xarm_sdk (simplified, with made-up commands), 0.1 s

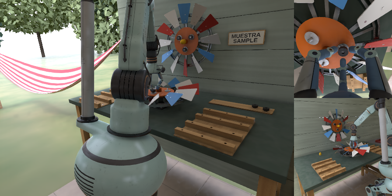R 323 200 118, 0 1 -100, -77 64 1, 34, tips 0 -25 147, 22 13 147, -22 13 146. Base. Camera -472 -474 390, 70 64 -31, 66 -75 -6
arm.set_servo_cartesian([322.6, 199.7, 117.8, 179.6, 0.2, -129.8])
arm.set_gripper_position(206)
arm.move_thumb(0.0, -24.9, 146.7)
arm.move_index(21.8, 12.8, 146.7)
arm.move_middle(-22.1, 12.8, 146.2)
base.move(0.0, 0.0, 0.0)

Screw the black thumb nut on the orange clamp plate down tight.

arm.set_servo_cartesian([322.7, 199.7, 117.3, 180.2, 0.2, -100.4])
arm.set_gripper_position(199)
arm.move_thumb(0.0, -22.5, 146.8)
arm.move_index(19.8, 11.3, 146.7)
arm.move_middle(-20.7, 11.9, 146.2)
base.move(0.0, 0.1, 0.0)
